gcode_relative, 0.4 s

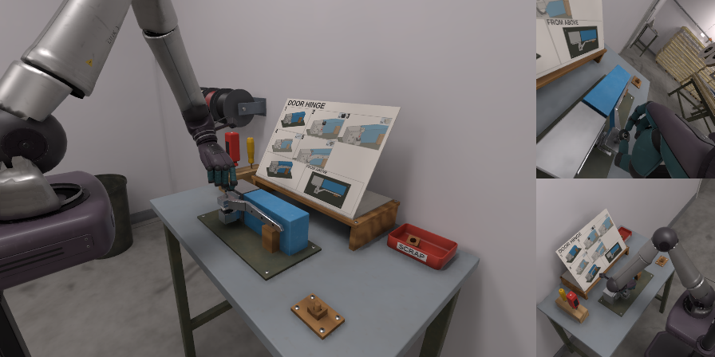R 440 77 121, 0 0 -100, 1 -100 0, 9, tips 18 30 106, 18 63 107, 6 45 64, -10 42 58, -22 41 53. Base. Camera 116 -547 416, 57 74 -35, 79 -61 -1

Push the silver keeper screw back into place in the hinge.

G91 G1 X0.6 Y0.9 Z-5.2 A-0.1 B-1.6 C0.0 S4.3
